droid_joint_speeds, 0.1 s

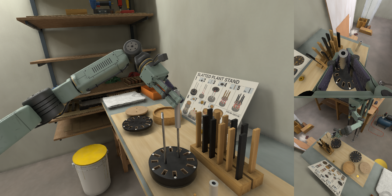R joints -60 101 70 57 49 84 53, 857 169 1089, 39 -66 -64, -85 -52 1, 19. Torso joints 611. Base. Camera 631 -311 1272, 24 92 -31, 96 -28 -9

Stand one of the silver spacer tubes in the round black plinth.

[-0.15, -0.26, 0.17, 0.32, 0.07, -0.26, 0.10, 1.00, 0.002, 0.000, 0.000, 0.00]
